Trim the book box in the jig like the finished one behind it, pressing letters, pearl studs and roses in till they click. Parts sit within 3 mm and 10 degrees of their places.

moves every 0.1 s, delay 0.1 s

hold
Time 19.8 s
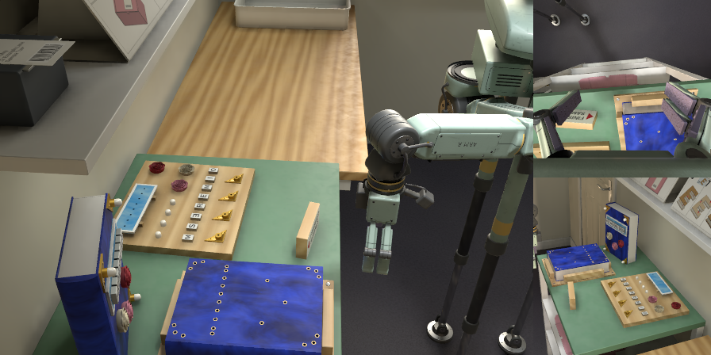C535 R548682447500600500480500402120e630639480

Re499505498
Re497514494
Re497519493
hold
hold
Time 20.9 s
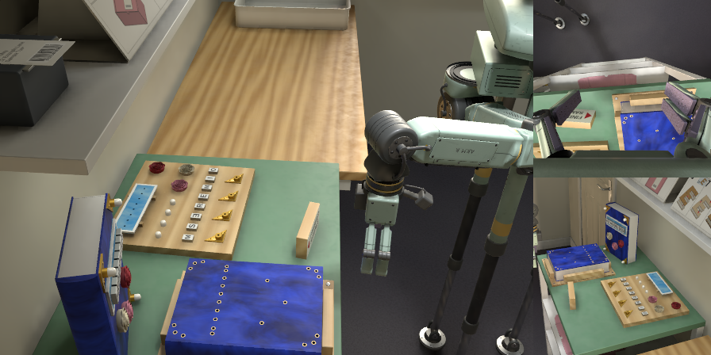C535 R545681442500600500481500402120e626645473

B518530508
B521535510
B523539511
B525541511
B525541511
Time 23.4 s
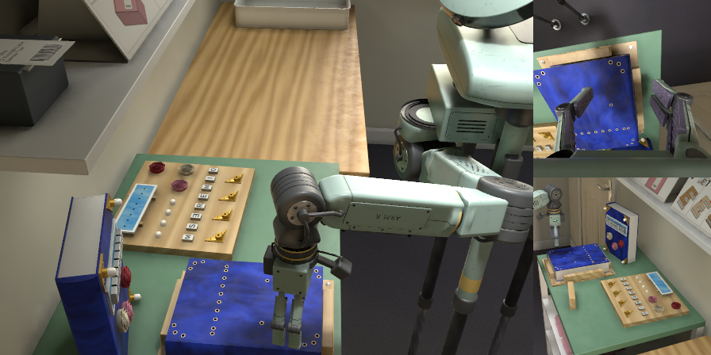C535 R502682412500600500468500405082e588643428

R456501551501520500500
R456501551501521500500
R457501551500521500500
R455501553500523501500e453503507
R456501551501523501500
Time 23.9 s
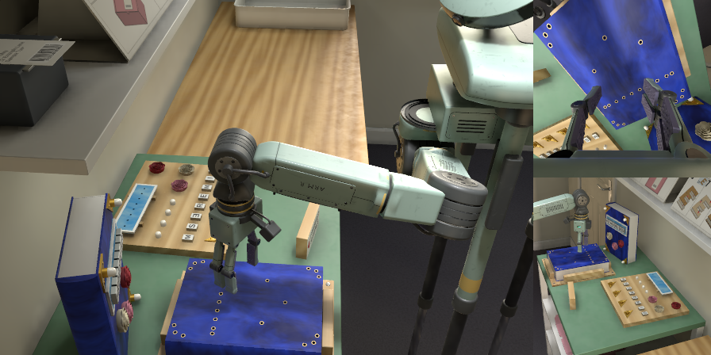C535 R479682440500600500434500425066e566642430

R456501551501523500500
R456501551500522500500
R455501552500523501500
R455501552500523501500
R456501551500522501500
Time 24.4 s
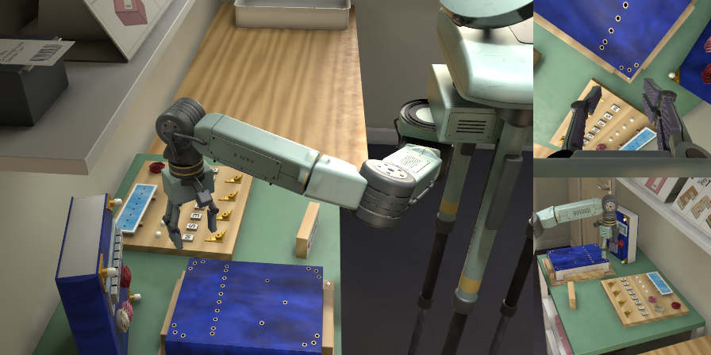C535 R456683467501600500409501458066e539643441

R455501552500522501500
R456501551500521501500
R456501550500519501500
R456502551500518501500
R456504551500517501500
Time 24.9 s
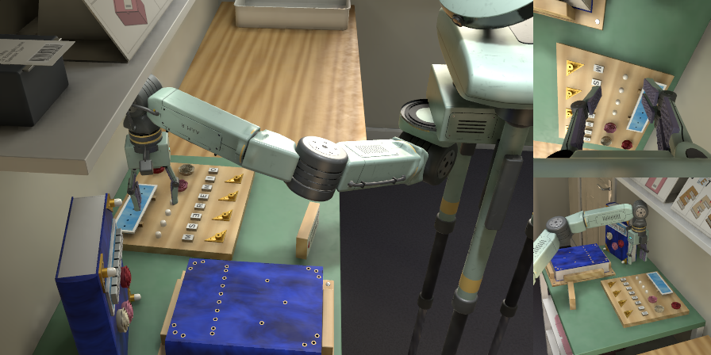C535 R432683494501600500400501495066e514644464

R461508544500515501500
R469513535500511501500
R479515522500507501500
R487515512500504501500
R494512504
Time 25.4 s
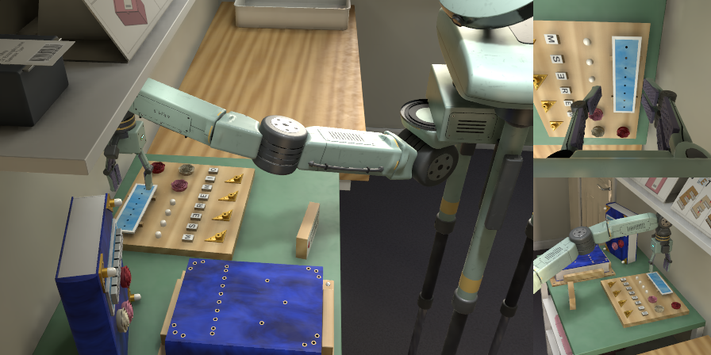C535 R418690511501600500401501513066e502649486

R498507501
R500503499500500501500
R500502499
hold
hold
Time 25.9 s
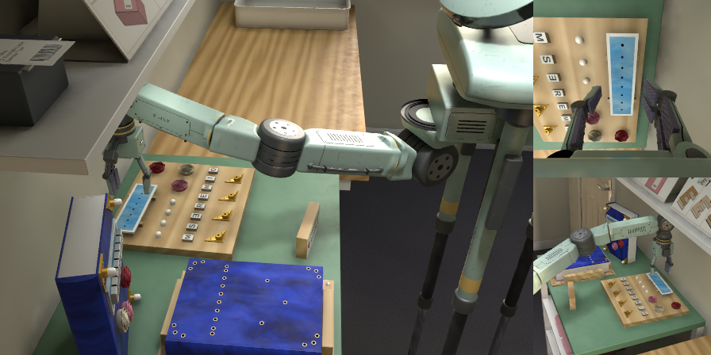C535 R418692512500600500401500514066e502650485

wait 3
R500507501
R501513501
R501517501
R500516501
R500512502499501500500
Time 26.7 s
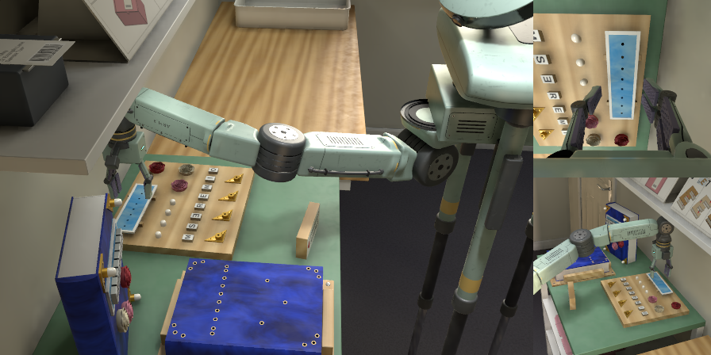C535 R418697512500600500401500514066e502652483

R500507501
R500504500500500500500
hold
hold
hold
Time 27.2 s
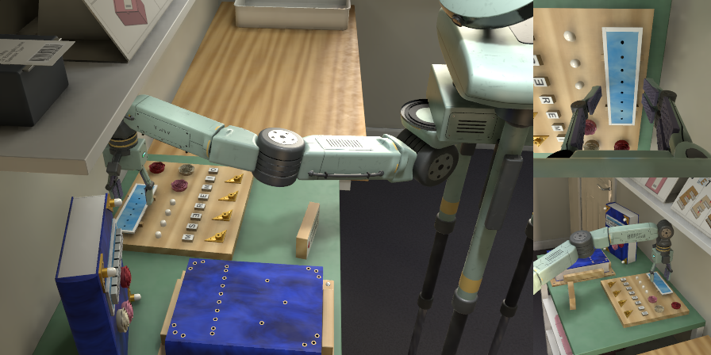C535 R418700512500600500401500514066e502653482

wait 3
R501505500
R501509501
R500511500
R499509500
R500506500
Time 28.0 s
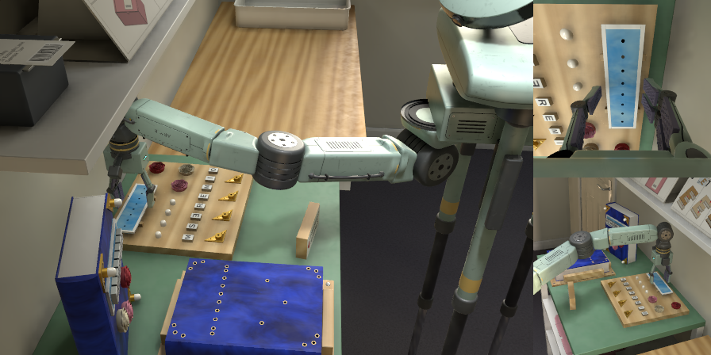C535 R418704512500600500401500514066e502655481

hold
R500501500
hold
R500500500500500500485
hold
hold
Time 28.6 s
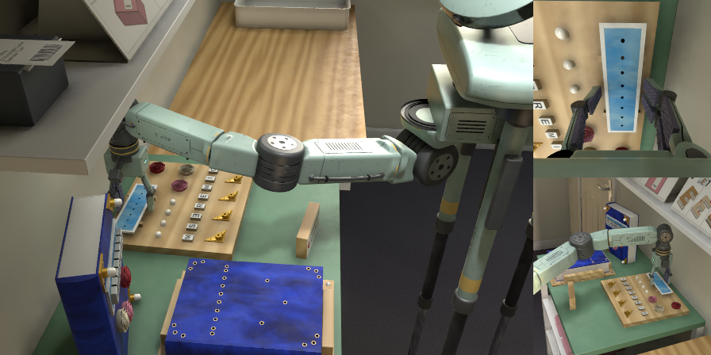C535 R418705512500600500401500514062e502656481

hold
hold
hold
R500500500500500500493
hold
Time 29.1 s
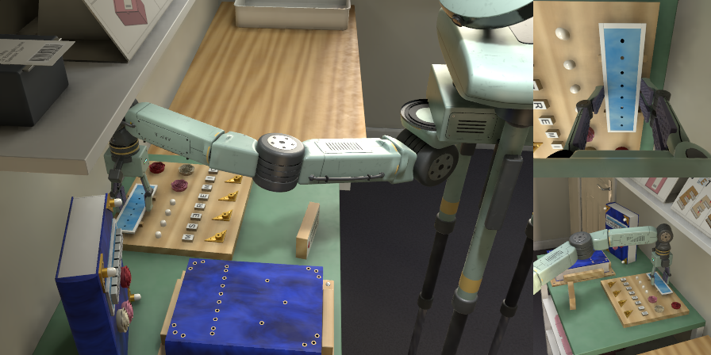C535 R418705512500600500401500514056e502655481

R500500500500500500504
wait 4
R500489500
R501477500
R504461496
R510454489
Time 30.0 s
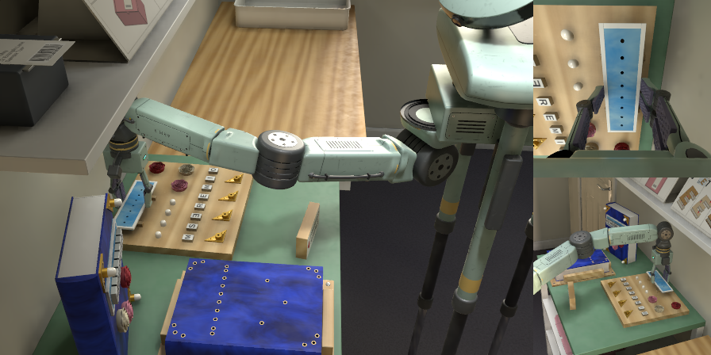C535 R418699512500600500401500514056e502651482

R522457476
R534468464
R542482455500499499500e534493445
R545493452
R544500451501499499500
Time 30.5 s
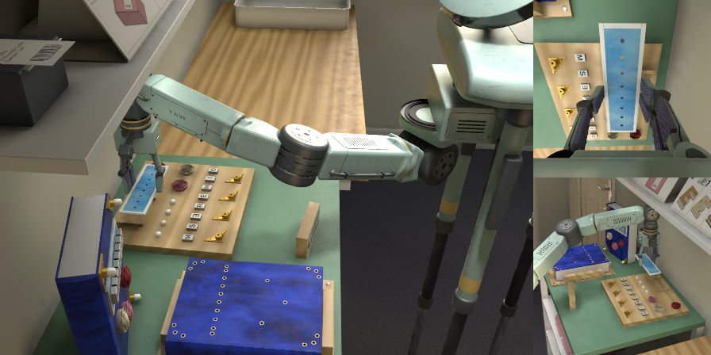C535 R434681496499600499401499513056e517644460

R544501448
R542501446500499499500
R539501444500499498500
R536501444500499498500
R535501442500499499500
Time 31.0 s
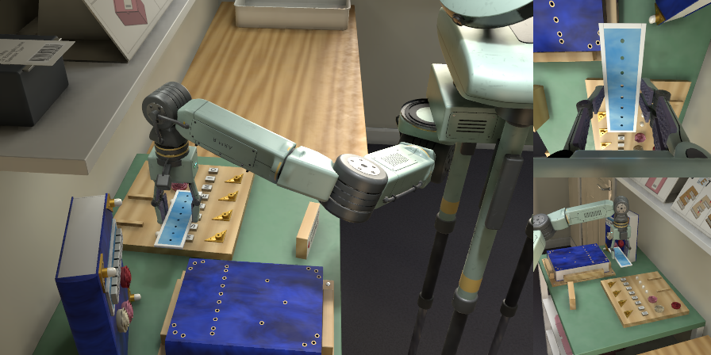C535 R457681465500600500401500512056e540645440

R532501441500499500500
R530502442e538494485
R526506448500499499500e534495489
R522508457
R515511469
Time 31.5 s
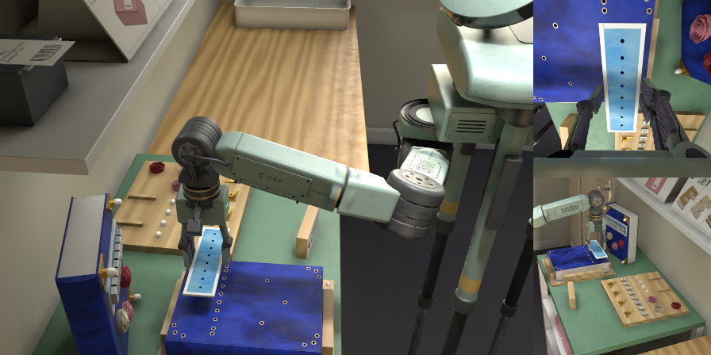C535 R471683439500600500401500510056e559645431

R509511481
R504509491
R501506497
R500504500
R500502500
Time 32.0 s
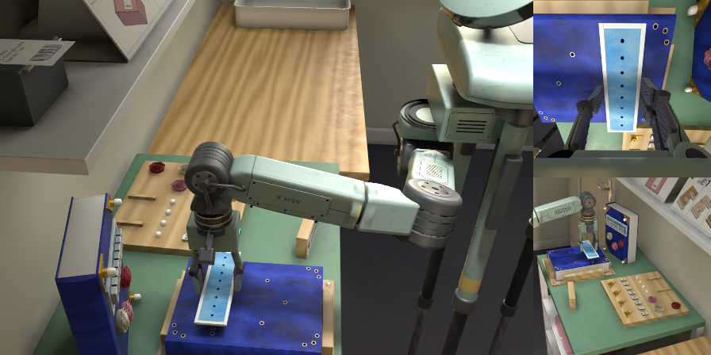C535 R474688432500600500401500510056e562647430

hold
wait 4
R500501500
R500504500
R500506500
R500506500
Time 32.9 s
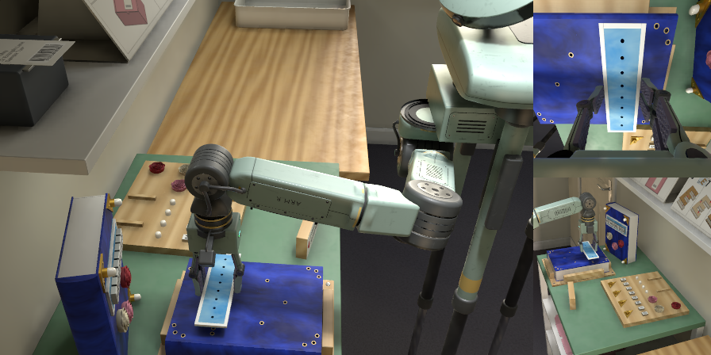C535 R474689432500600500401500510056e562648429

R500505500
R501505500
R501505500
R500505500
R500505501
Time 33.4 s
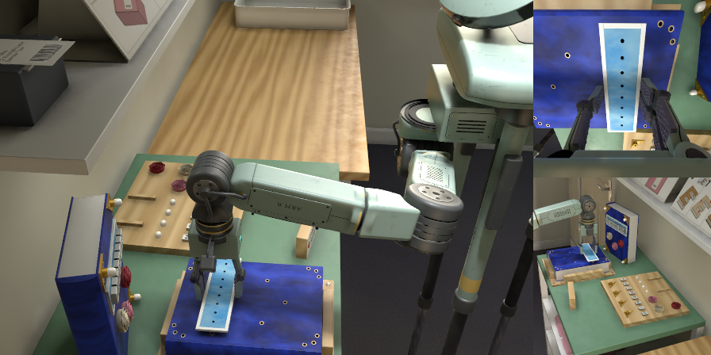C535 R474692432500600500401500510056e563649429

R500505501
R500505500
R500506500
R500499501
hold
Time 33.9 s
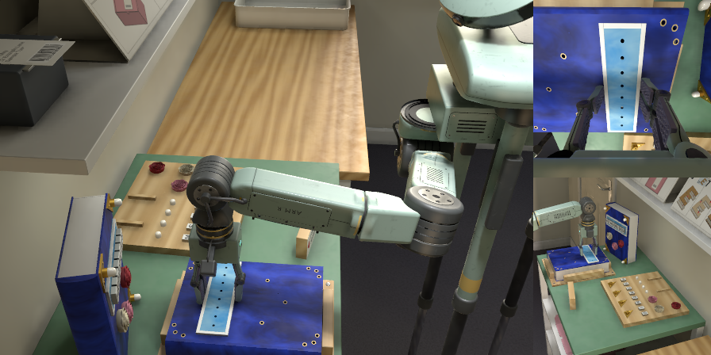C535 R474694432500600500401500510056e563650428

hold
R500500500
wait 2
R500500500
R500502500
R500503500
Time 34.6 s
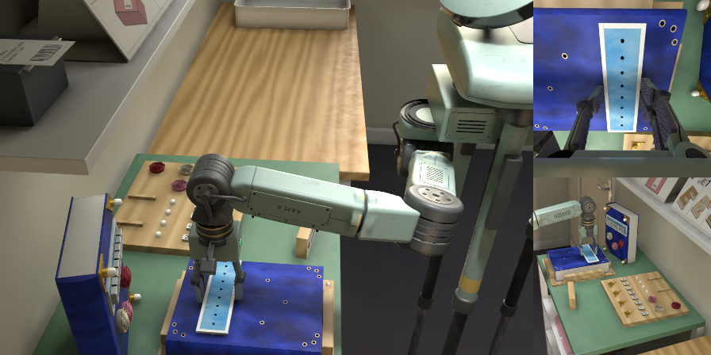C535 R474693432500600500401500510056e563649429

R500504500
R500504500
R500503500
R500504500
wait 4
R499503500
R500503501
R501503501
R501504500
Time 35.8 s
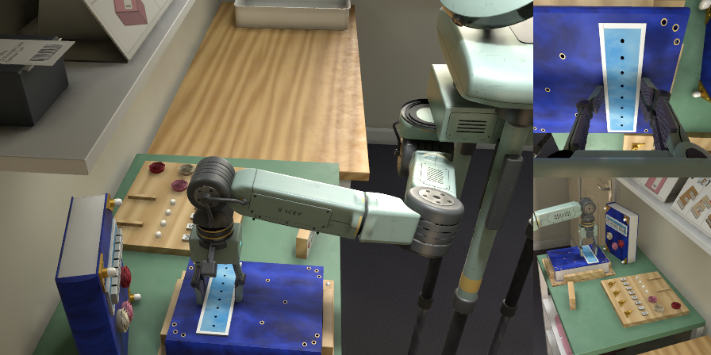C535 R474694432500600500401500510056e563650428

R501503499
hold
R500504499
hold
R499503499
hold
R498504499
R498504500
R499504501
R499504502
hold
R500503503
R501503503
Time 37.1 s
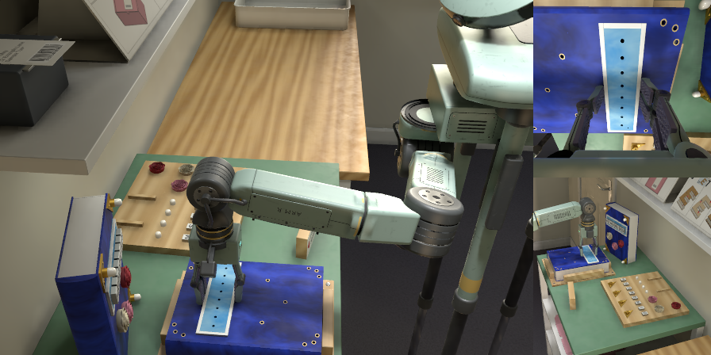C535 R474694432500600500400500510056e563650428

R501504503
R502504503
R502503503
R503503502
R502503501
R501504500500499500500
R499503499
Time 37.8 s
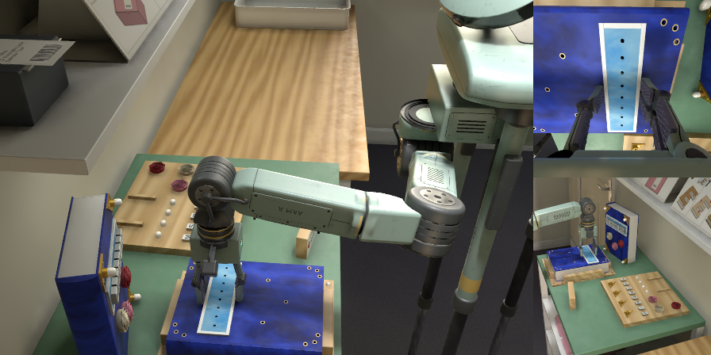C535 R474694432500600500400500510056e563650428

R499504498500498500500
R498504498500499500500
R498504498500501500500
R499503498500503500500
R499504499500503500500
R500504499
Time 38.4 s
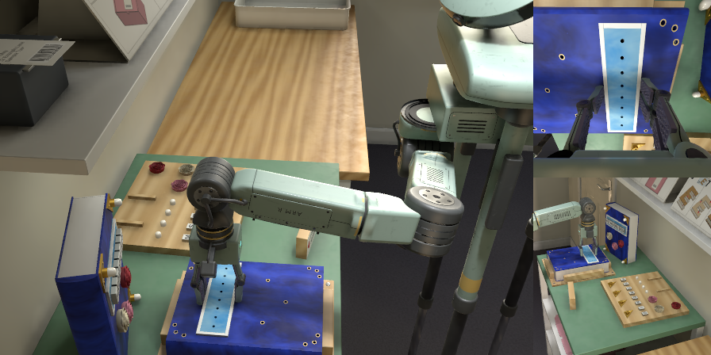C535 R474694432500600500401500511056e563650428

R499504499
hold
R499503498
R498503498
R497504499
R497504499
R497504499
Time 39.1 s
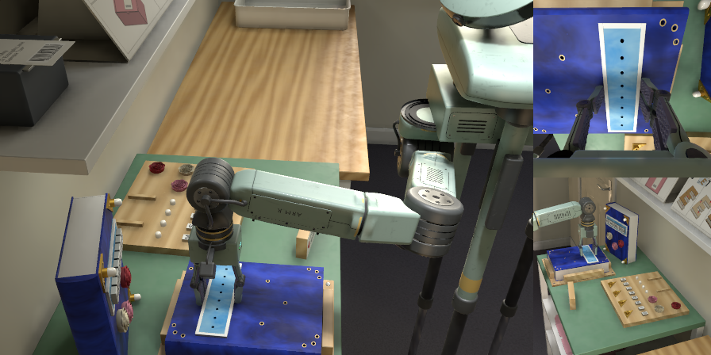C535 R474694431500600500401500512056e562650428

R496503500
R496504500
R496504501
R496504502
R495504502
R495504503
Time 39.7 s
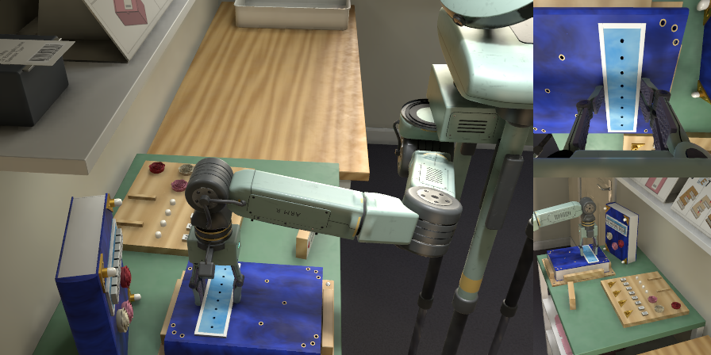C535 R474694431500600500401500511056e562650429

R499501500500500500500
hold
hold
hold
hold
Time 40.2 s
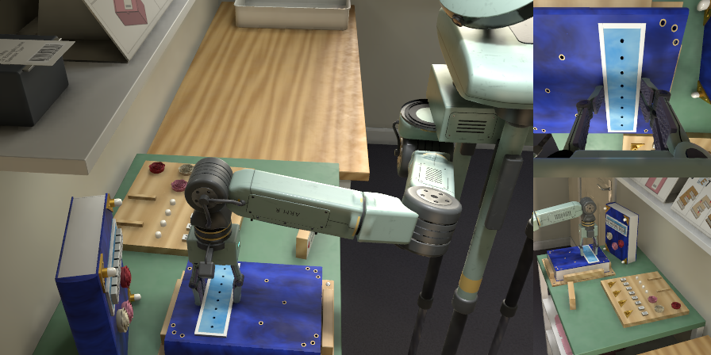C535 R474694431500600500401500511056e562650429

R500500500500500500500
hold
hold
hold
R500500500500500500510
R500500500500500500508
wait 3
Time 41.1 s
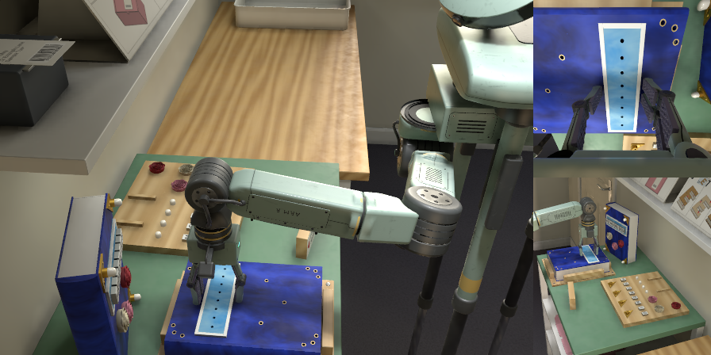C535 R474694431500600500401500511064e562650429

hold
R500490500
R499480504500502500466
R499475522500508500500
R499478541500514500500
R498486556500520500500
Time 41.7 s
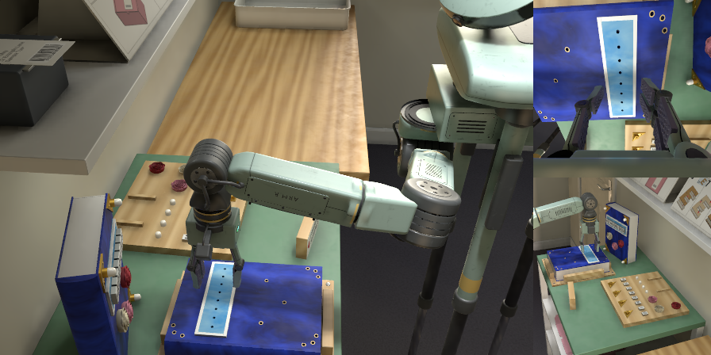C535 R473684443500600500403500525047e561645430

R498494564500524500500
R498499568500527499500
R499500569500529499500
R499500570501530500500e472503510
R498502568501529500500
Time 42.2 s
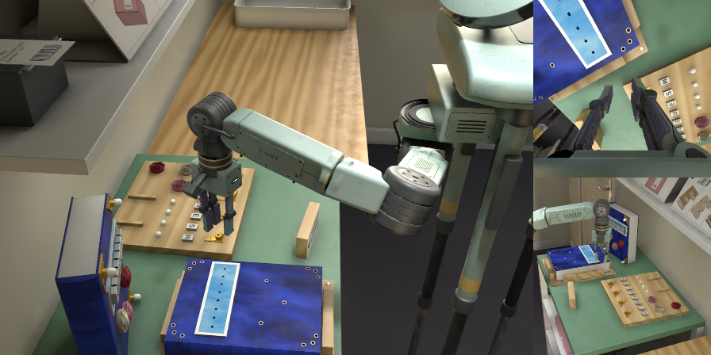C535 R473683475500600500424500565030e550644435

R498509568501528500500
R498516563500526500500
R499526550500522500500
R499533532501517500500
R499531516501511500500
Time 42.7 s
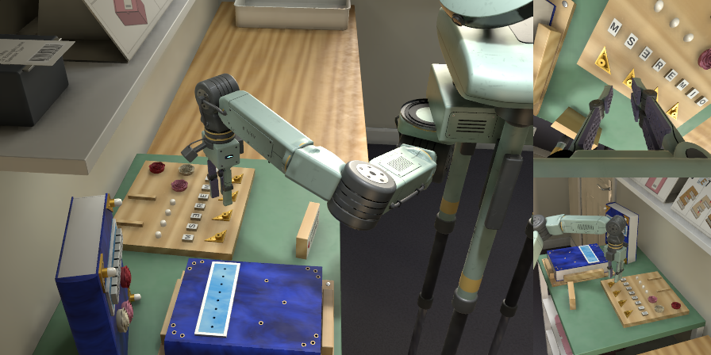C535 R472694504500600499459501591030e535648442

R499523507501505500500
R500514502501502500500
R500508500
R500504500
hold
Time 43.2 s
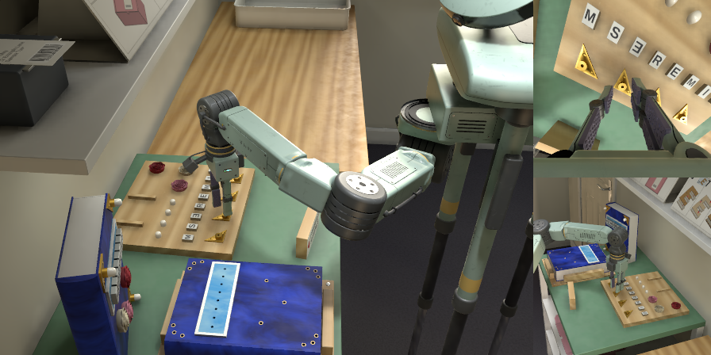C535 R472701506500600500464500593030e534652441

hold
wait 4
R500504499
R500508499
R500510499
R500509500
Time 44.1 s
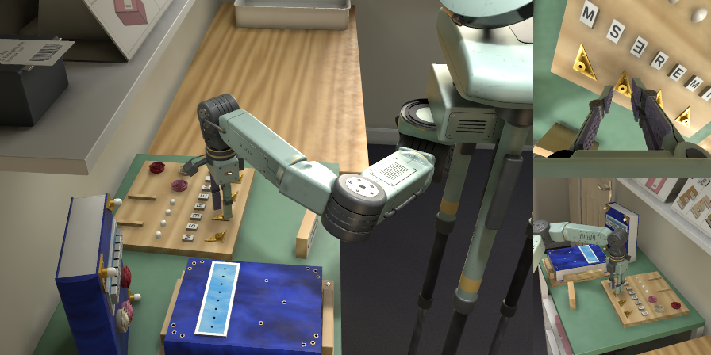C535 R472704506500600500463500593030e534653441

R500506500
R500503500
hold
R500501500500500500470
hold
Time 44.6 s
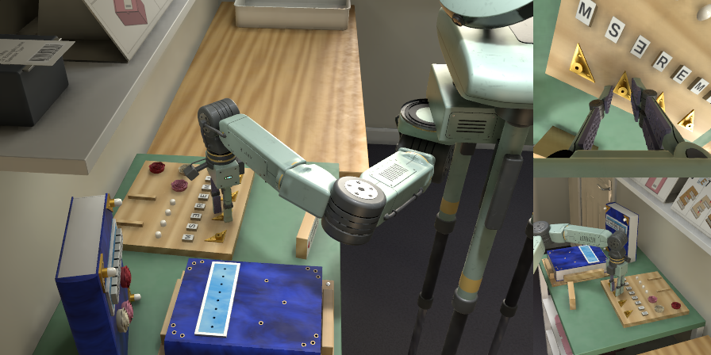C535 R472706506500600500463500593028e534654441

hold
hold
hold
hold
hold
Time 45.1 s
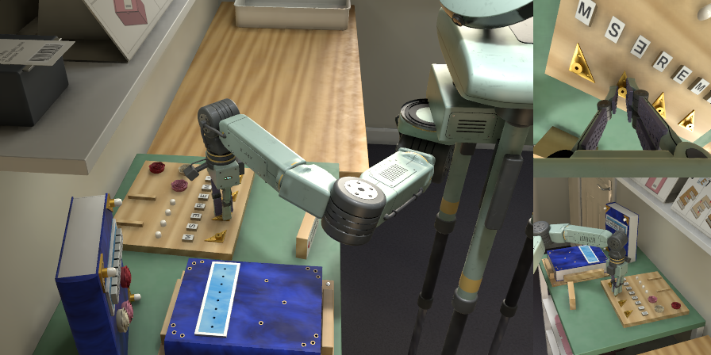C535 R472706506500600500463500593012e534654441

hold
hold
hold
R500489500
R500476499e500493502
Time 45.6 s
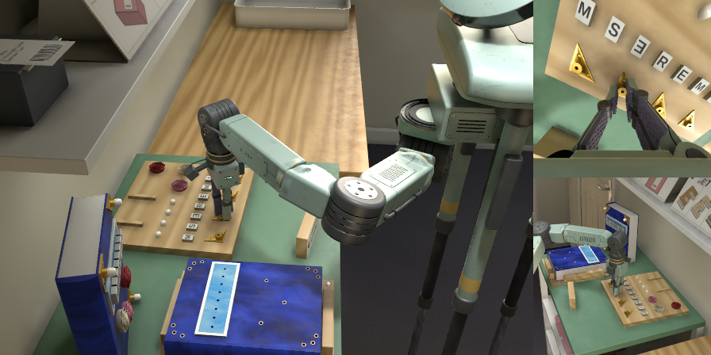C535 R472703506500600500463500593012e534653441

R502461495
R505454489
R512455473
R519463458
R524478446e548484481
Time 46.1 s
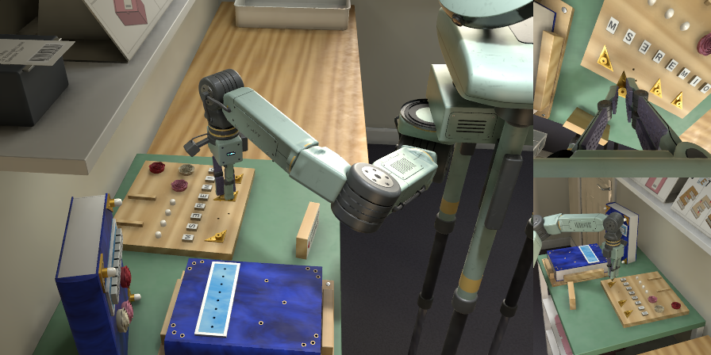C535 R477683495500600500464499593012e543646438

R526490442e553489480
R527497440
R527500439e551501485
R526501440e551495491
R527500440e547500493
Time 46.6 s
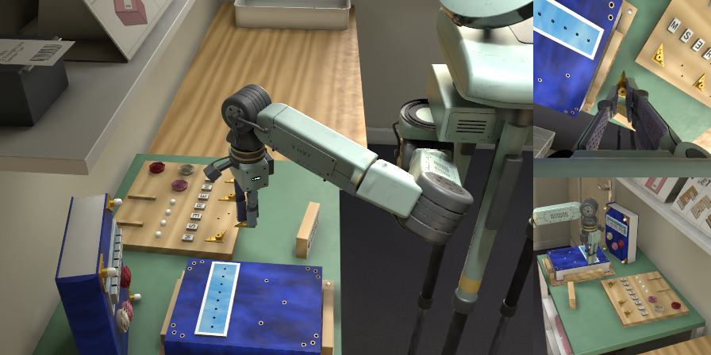C535 R490681464500600501464499593012e571643429

R527500440e543502495
R526501440e542495500
R527500439
R527499441
R527501440e527503501
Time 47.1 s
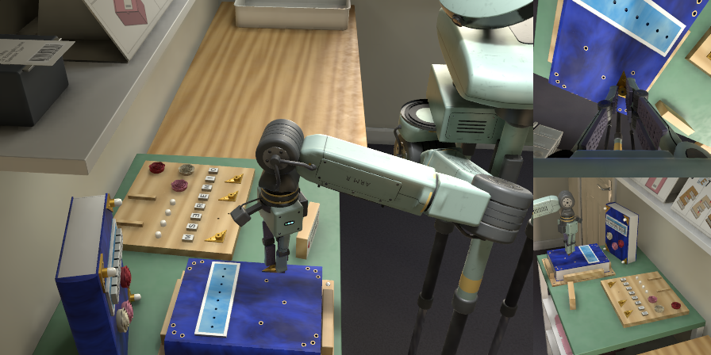C535 R506680429499600501464499593012e592644428

R526504442e524494505
R524508447e520497504
R519512457
R511515472
R507515484
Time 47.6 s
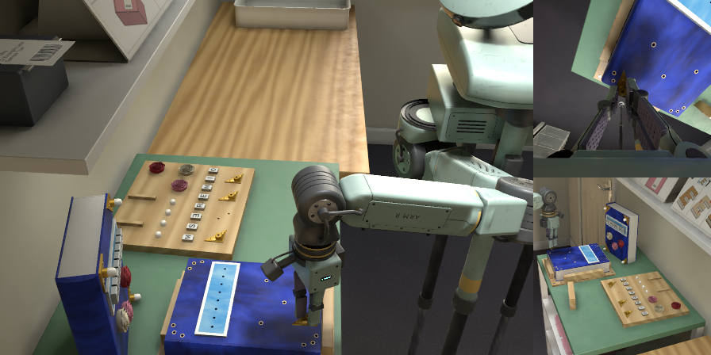C535 R516685407500600501463499593012e601646428

R503511494
R500507499
R499503500
hold
R500501500
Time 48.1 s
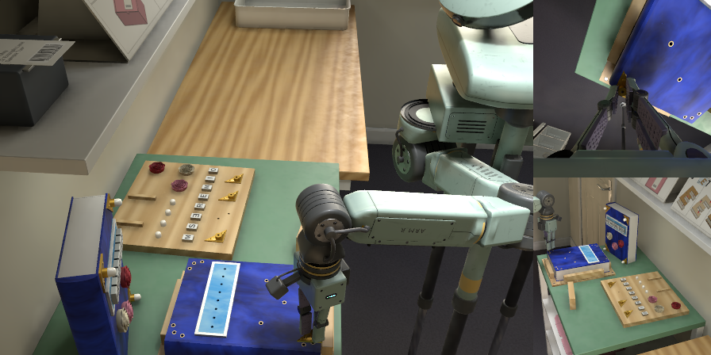C535 R516689405500600500464500593012e601647428

hold
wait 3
R499500500
R499502501500502500500
R499504501500503500500
R499505500
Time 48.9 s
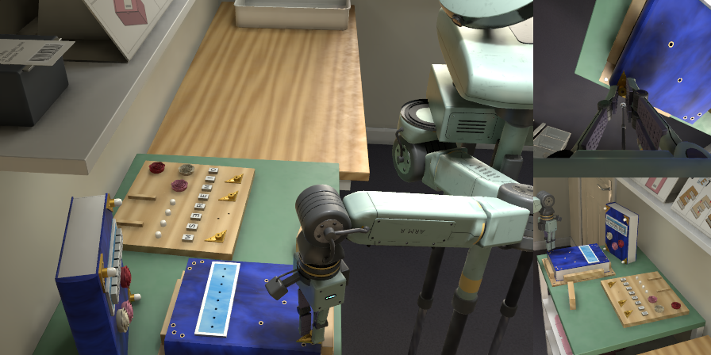C535 R516690406500600500465500594012e601648428

R499505500
R500505500
R500505500
R500505500
R500504500
